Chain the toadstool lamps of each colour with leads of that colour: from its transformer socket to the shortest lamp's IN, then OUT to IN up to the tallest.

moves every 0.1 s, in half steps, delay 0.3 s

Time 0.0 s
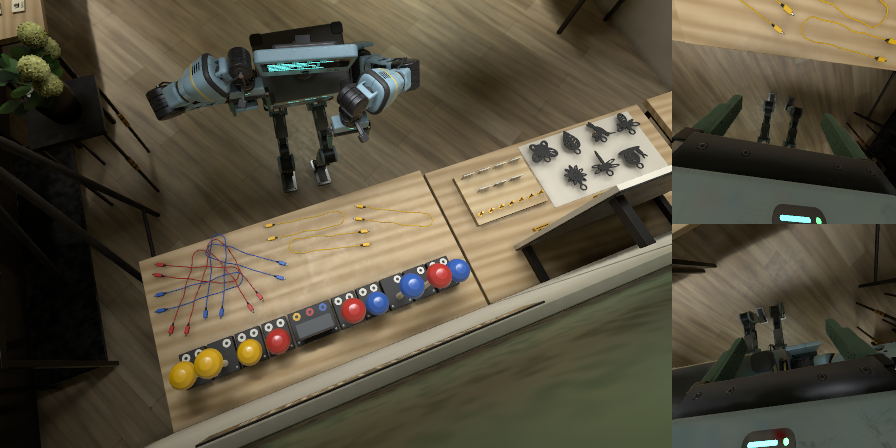C570 R436774455499600501403500475110e369757448 L519774425500600501403500475110e567748477

hold
R500496500 L500496500e501504494
R500484502e499486504 L500484502e501508486
R500472502e499472506 L500470502e500502482
R500460502e498460508 L500458502e497488487
R500450500498500500500e502454509 L500450502498500500500e493470496
R500448500e502454509 L500448500e491460504
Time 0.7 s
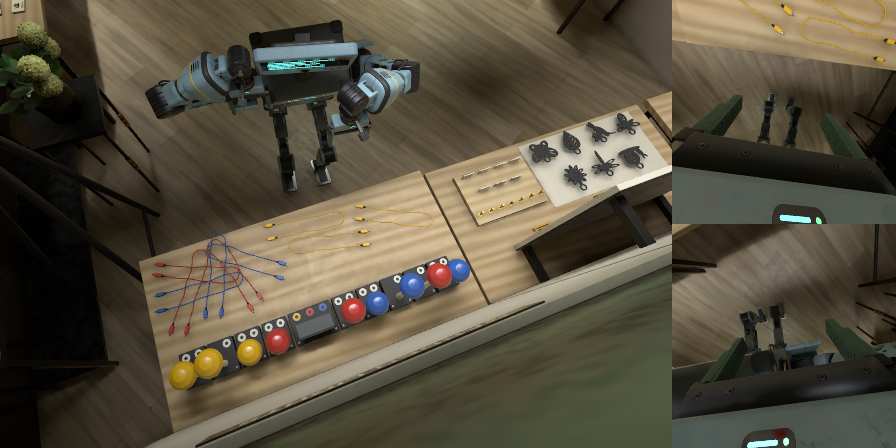C570 R436772455500600501403500475110e369756448 L519772425500600501403501475110e567749476

R500454502e500456508 L500454500e492456506
R500458500e500458508 L500458500e492458506
R500462498e498460508 L500462500e495460505
R500462500e499460506 L500462500e495460505
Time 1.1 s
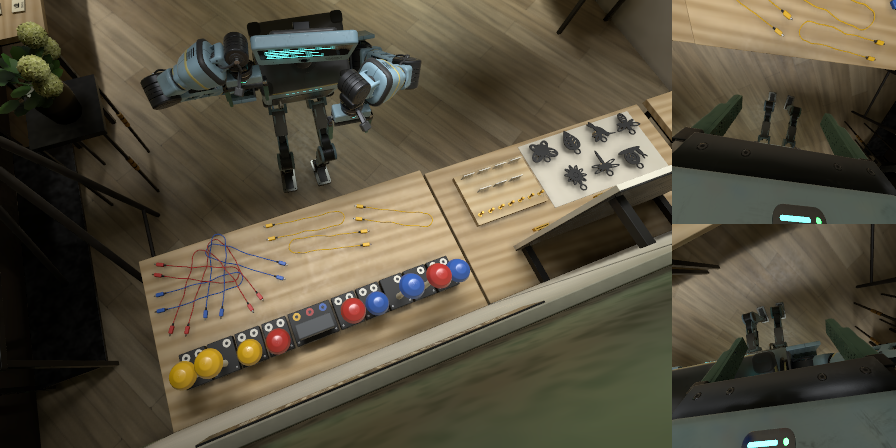C570 R436761455500600500403500475110e369746450 L519760426500600500403500475110e566743475

R500456502e501458506 L500456500e492456506
R500458500e501460506 L500458500e494458507
R500464500e499462506 L500464500e495462505
R500466500e499462506 L500466498e495464503
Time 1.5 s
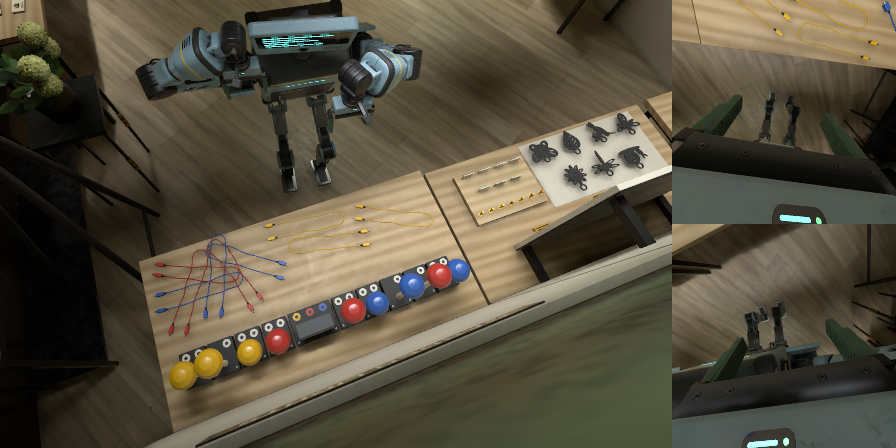C570 R436752455500600500403500475110e369737452 L519751426500600500403500475110e565734476

R500464498e499462506 L500466498e495464503
R500470498e497466503 L500472498e499466504
R500486498502500500500e496476501 L500488498502500500500e502478500
R501498496 L500500498
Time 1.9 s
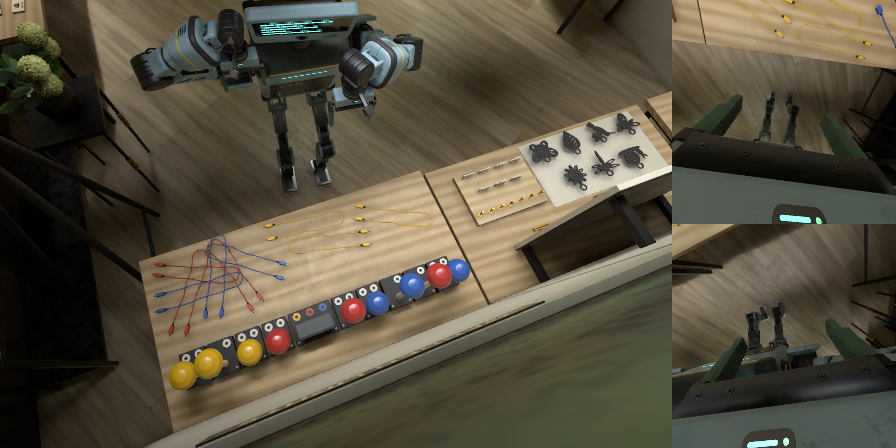C570 R436743455500600500403500475110e369728453 L519743426500600500403500475110e563725477

hold
hold
hold
hold
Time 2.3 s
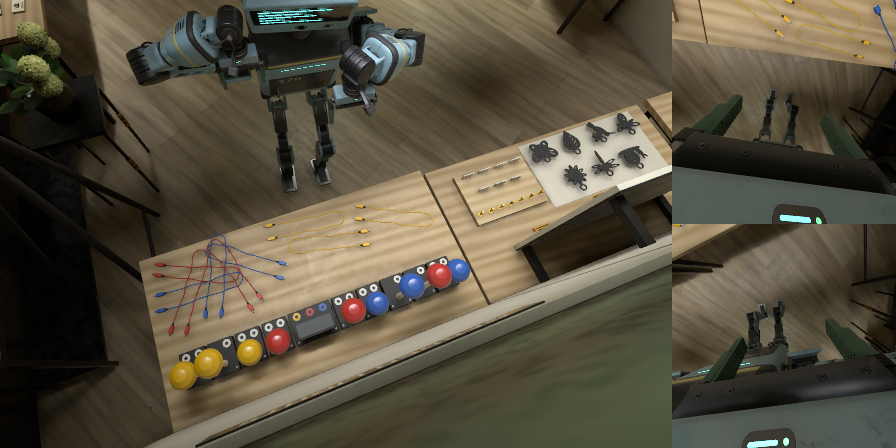C570 R436741454499600501403500475110e368723453 L519741425500600501403500475110e563720477

L500498500 B502501500
B509502500
B519505500
B530509500
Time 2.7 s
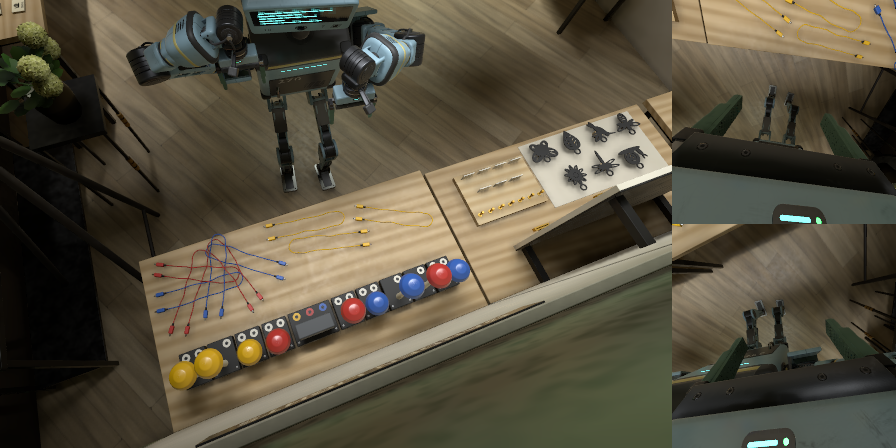C570 R436740455499600501403500475110e368723453 L519741425500600501403500475110e563721477

B540512499
B548513499
B554515500
B558516500
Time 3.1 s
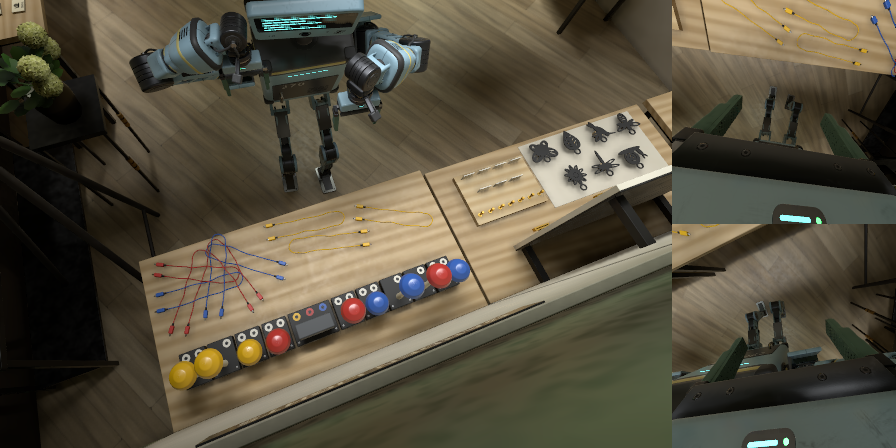C570 R441740446500600500403500475110e372723446 L523740417500600501403501475110e567720470

B561517499
B563518499
B562518499
B559517500
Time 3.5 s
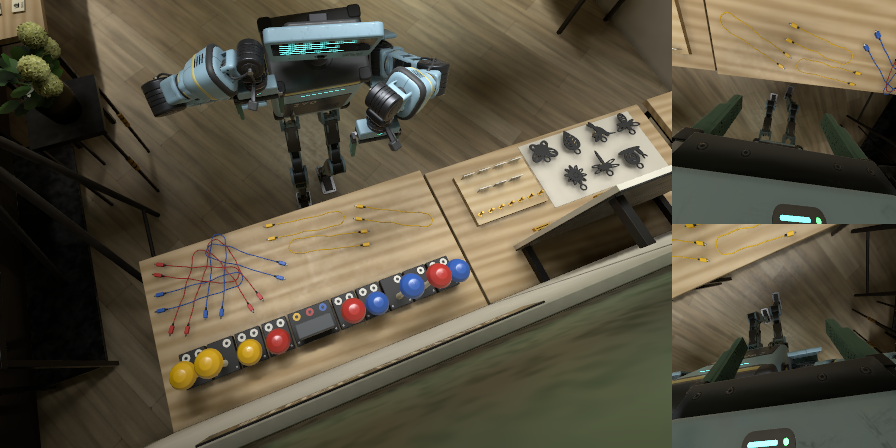C570 R454740424500600500403500475110e384723426 L536740394500600501403500475110e579720449

B555515500
B549513499
B541511499
B532509500
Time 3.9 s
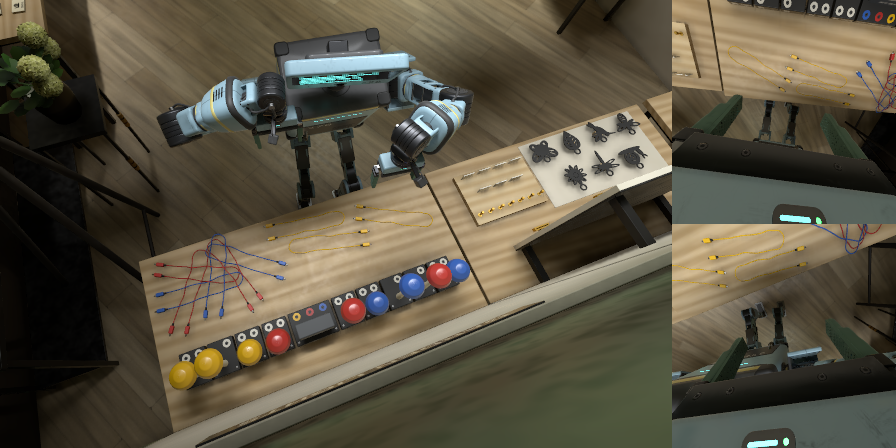C570 R469740399499600501403500475110e399723401 L551741369500600501403500475110e594720425

B522507500
B511504500
hold
hold
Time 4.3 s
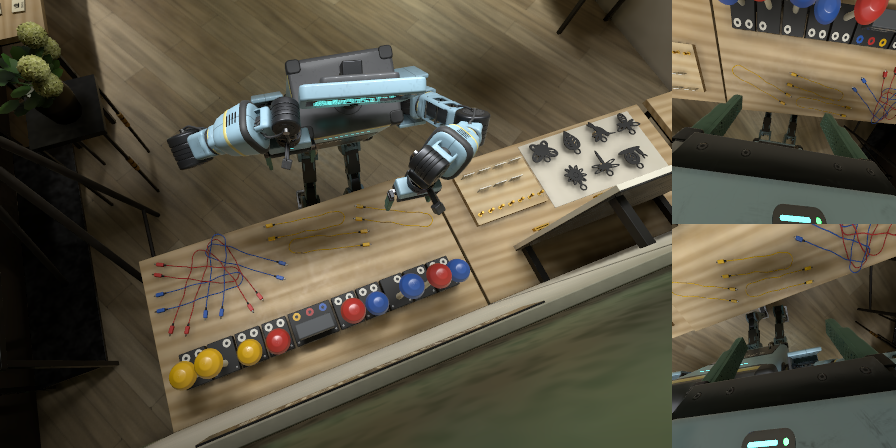C570 R477741383499600501403500475110e408723384 L559741354500600501403500475110e603720407

hold
hold
L503502497
hold
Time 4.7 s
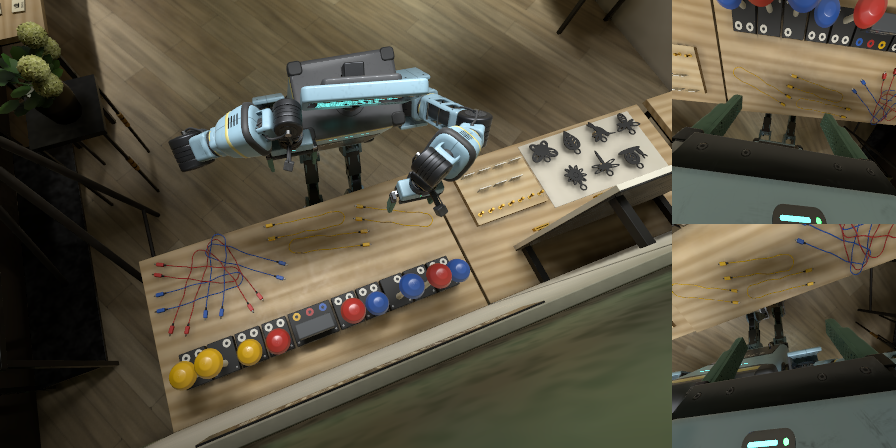C570 R478740383499600500403500475110e410723382 L560740353500600501403500476110e605720405

hold
hold
hold
L498502500500500502500
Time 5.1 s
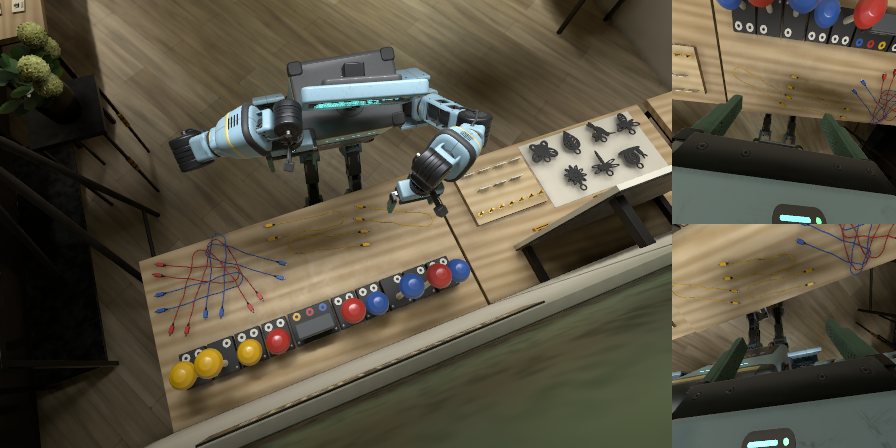C570 R478740383499600501403500475110e410723382 L560741353500600501403500476110e605720405

L494502499499498504500
L490504500500496508500
L484504498501494513500
L480506499500494516500e511502505
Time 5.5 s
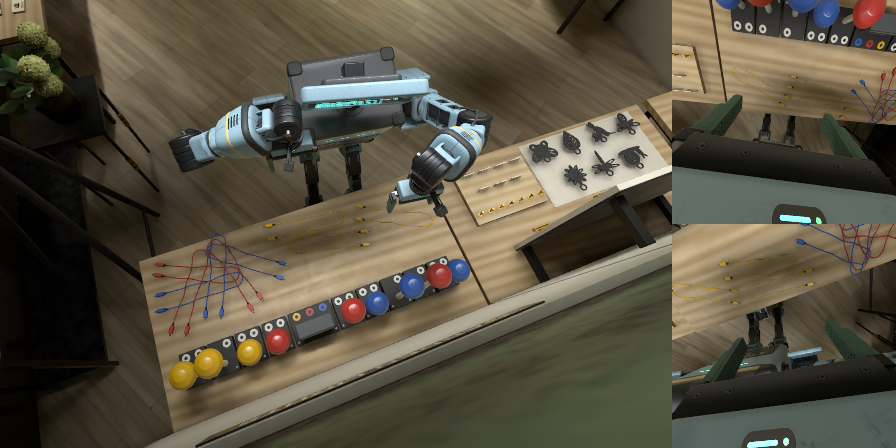C570 R478740383499600501403500475110e410723382 L560741353499600501403500475110e605721405

L477506501499492520500e517498508
L473504502501490523500
L467502500502488527500
L463500501503486532500e522510503
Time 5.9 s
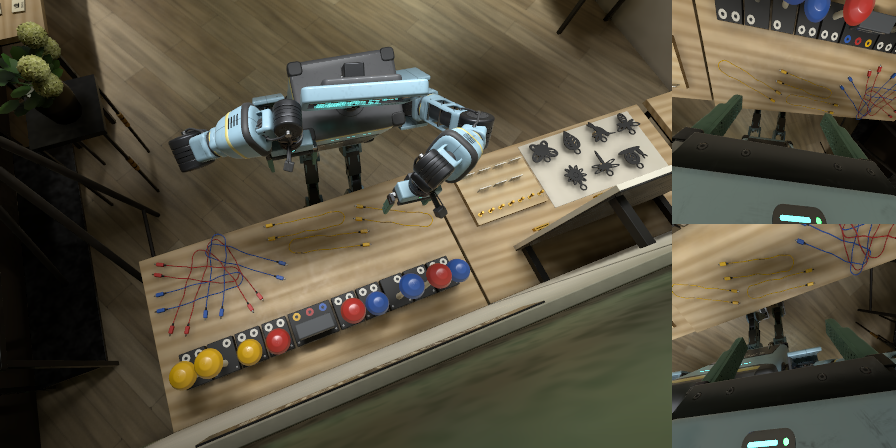C570 R478740383499600501403500475110e410723382 L556742353489599500405490471110e607722405

L460496505506484534500e523506508
L457492506510480537500e523510506
L457486506513478540500e525514506
L457480508516476543500e529516507
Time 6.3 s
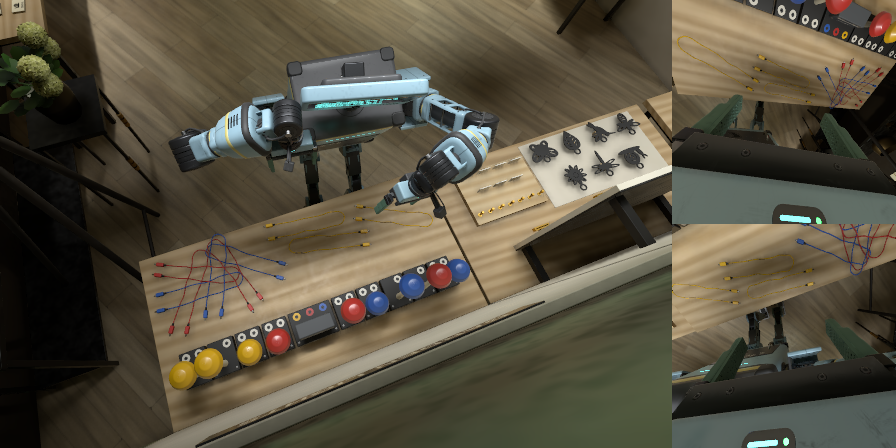C570 R478740383499600501403500475110e410723382 L548742353468595500413470461110e611723406

L456472510520474546500e531516509
L458464511525472549500e532514512
L463458508531470551500e533520510
L468450505535470552500e532520512
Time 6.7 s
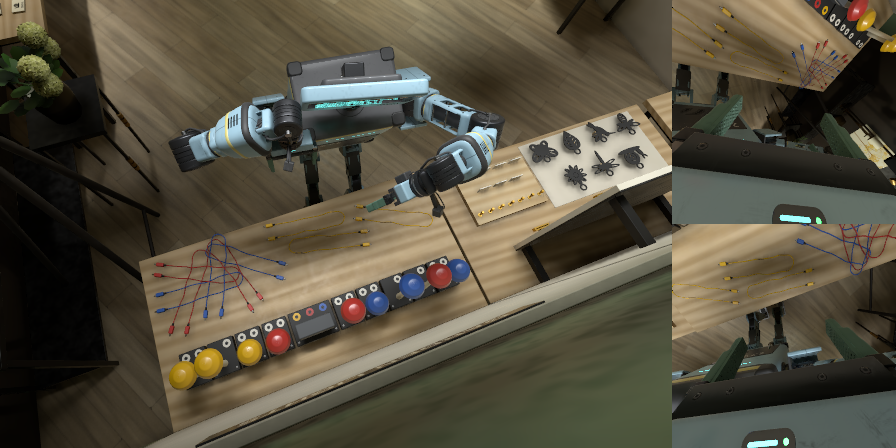C570 R478740383500600501403500475110e410723382 L539739355440580501434452443110e616726407

L477446501541470553500e534522514
L486438497546468556500e535520517
L496436491550468557500e537526517
L508436485556468557500e537526519
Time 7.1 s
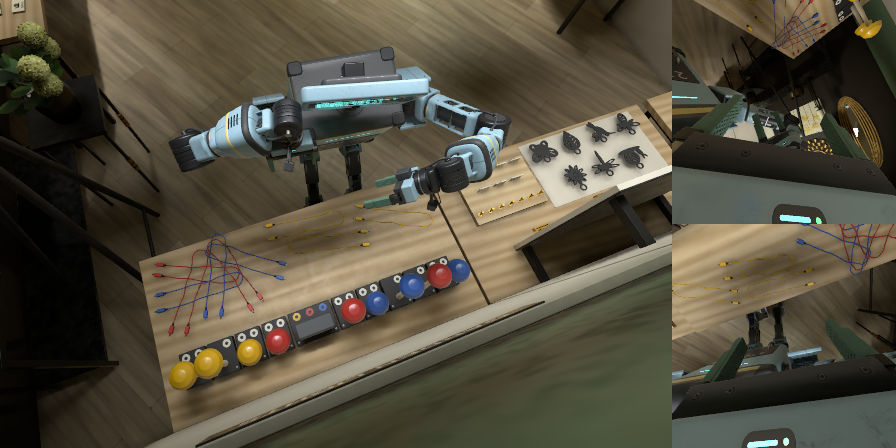C570 R478740383499600501403500475110e410723382 L531729356414551500470450419110e623730410

L520438478560468558500e534522521
L532442469566468559500e536526523
L544452461568470560500e534528523
L556464454572472561500e532528522
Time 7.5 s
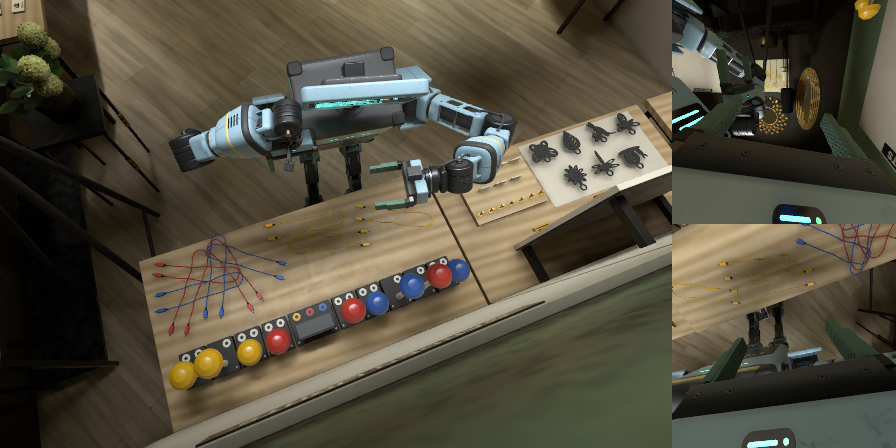C570 R478740383500600501403500475110e410723382 L531714353401513489509484402110e631735414

L568480448576472561500e533526526
L574494448576472561500e534526531
L581514445576472561500
L584534448576474559500
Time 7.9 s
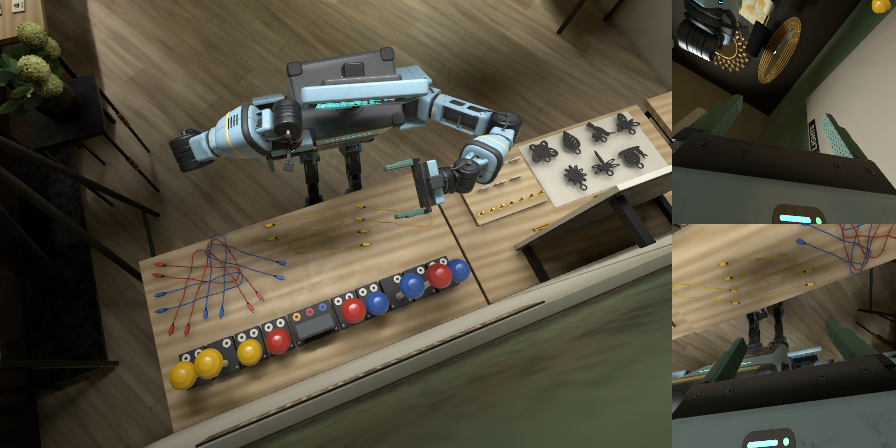C570 R478740383499600501403500475110e410723382 L541705344409481464525545414110e638740419

L587552453578474560500
L587568461576472559500
L588588470577470558500
L582600483574470553500
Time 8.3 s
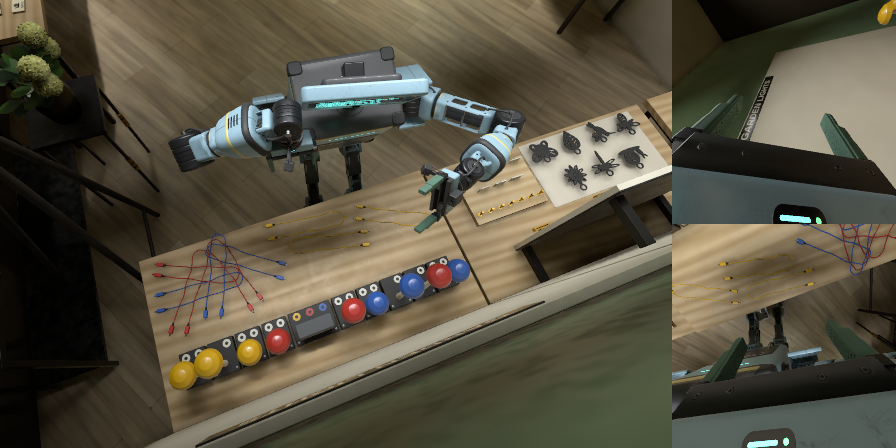C570 R478740383500600501403500475110e410723382 L560710333431475432505592460110e645746426

L577612496572468552500
L569618511570466550500
L562622523569466545500
L557624538566466541500
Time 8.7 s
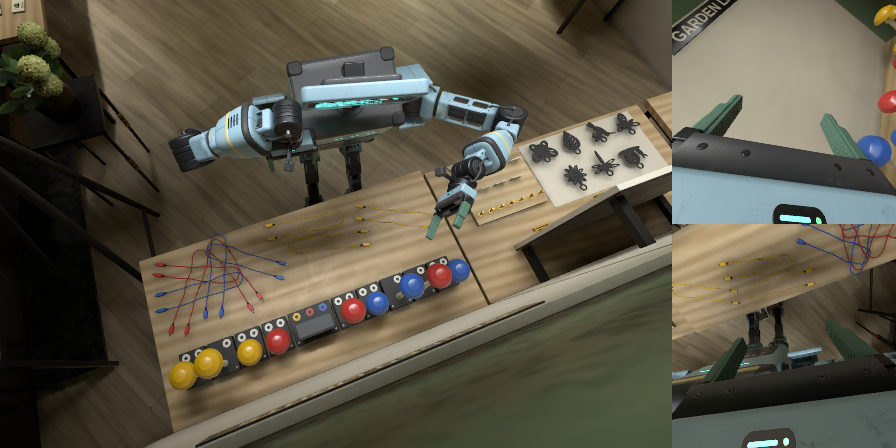C570 R478740383500600501403500475110e410723382 L579731328457497410466593514110e651750433

L551624551565466536500
L544618564562466531500
L538610573559466529500
L532602580556466524500
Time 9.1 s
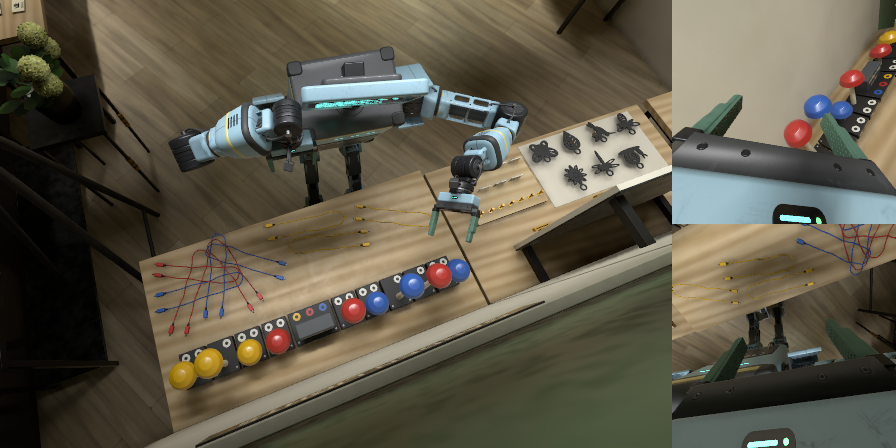C570 R478740383500600501403500475110e410723382 L592758335477534409431560540110e655755441

L529594585553468519500
L525582586550470516500
L521572585547472511500
L517560584543474508500
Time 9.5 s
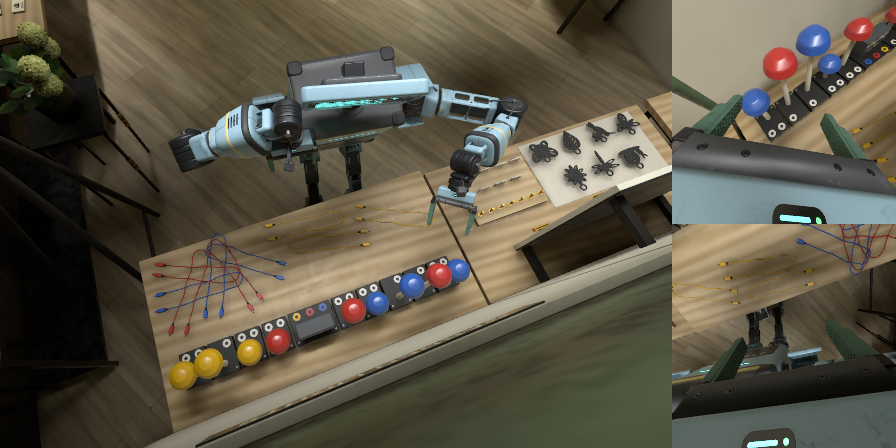C570 R478740383500600501403500475110e410723382 L600782352488567427411525538110e657758448

L514550579539476507500
L511540573534480504500
L511534566531482501500
L508526560526484502500
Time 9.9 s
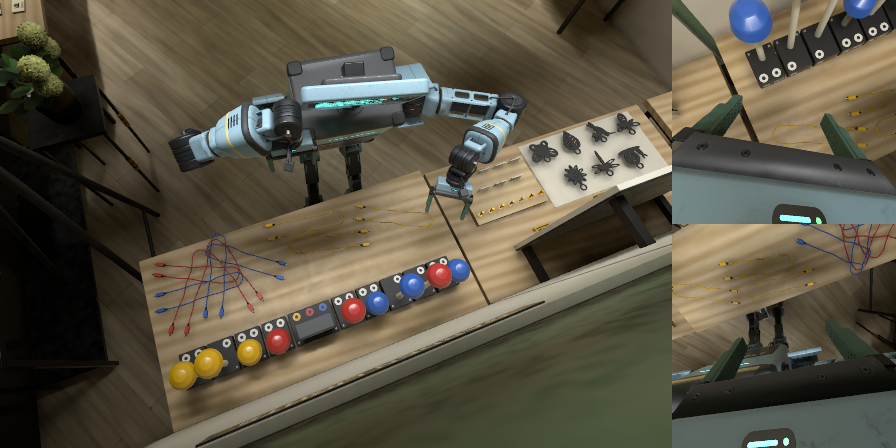C570 R478740383500600501403500475110e410723382 L604797371494588452403506523110e659760454

L508520551522488501500
L506516543518490500500
L504512534515492499500
L503508523511494498500
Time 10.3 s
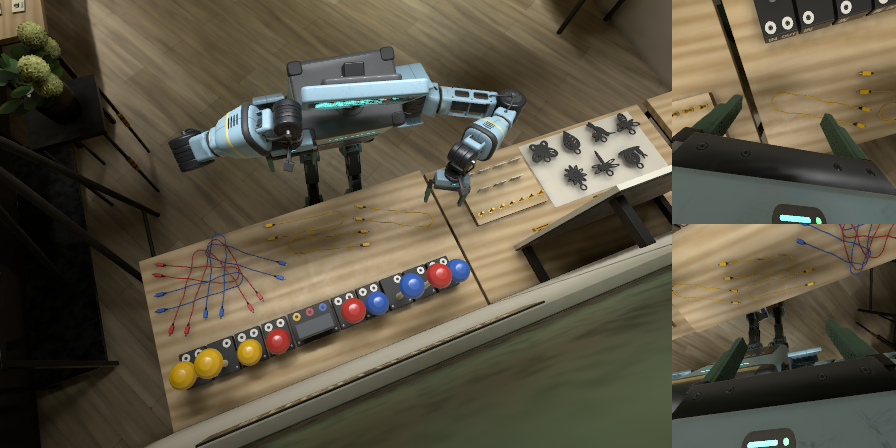C570 R478740383499600501403500475110e410723382 L607803386497596472401500511110e659762458

L501504513
L501500504502500500500
hold
hold
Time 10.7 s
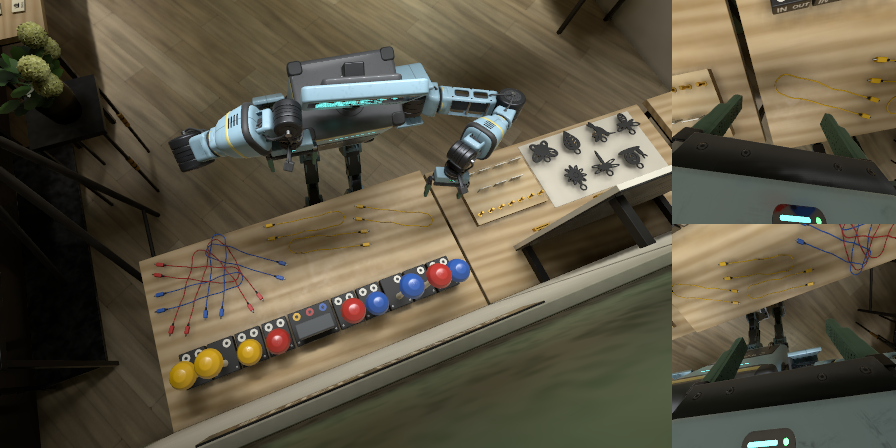C570 R478740383499600501403500475110e410723382 L607806392499598481400500505110e659762459

hold
R491500486498496500460e492502506
R481500467498492500460e482502514
R466504438496488499460e470506522
R452514416494484499460e464516520
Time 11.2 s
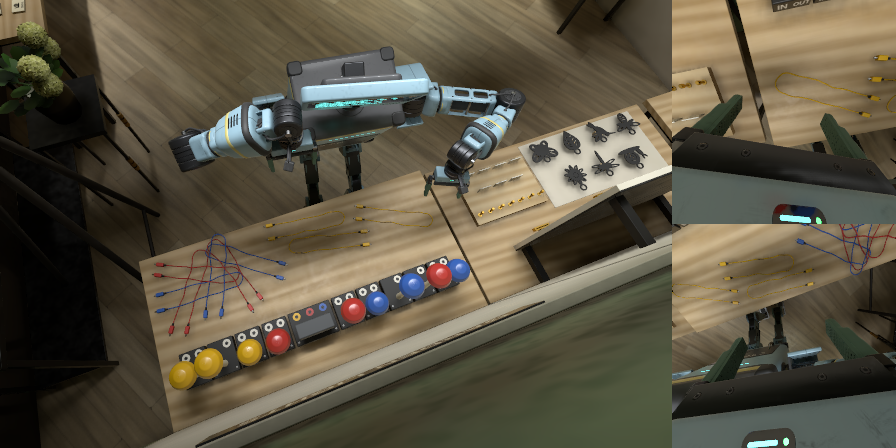C570 R478740383499600501403500475110e410723382 L608806393499598482400500505110e660762460

R446536407495482497460e461538507
R446558407493482496460e462556497
R451578414492482498470e462562497
R455590421492480498500e463564501 L500502500
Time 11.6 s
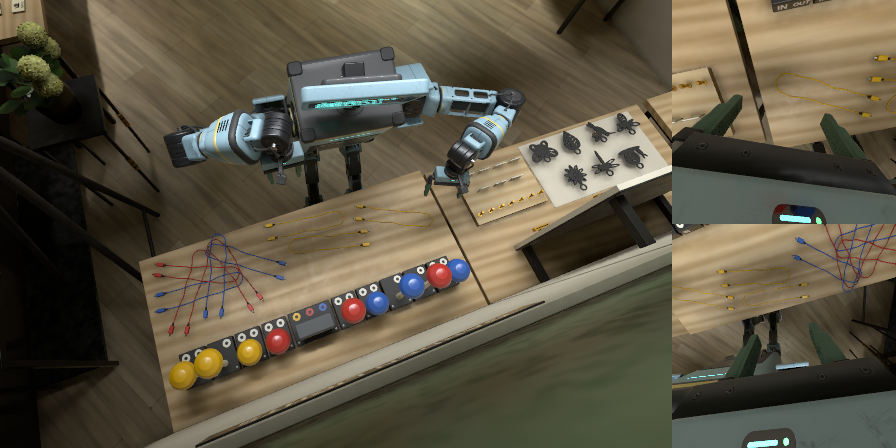C570 R471742370500600498406500467060e404725386 L608806393499598482400500505110e660762460

R461596431492480498500e463562508
R462602435494482499500e467558510
R466604438495482497500
R469606441493482496500
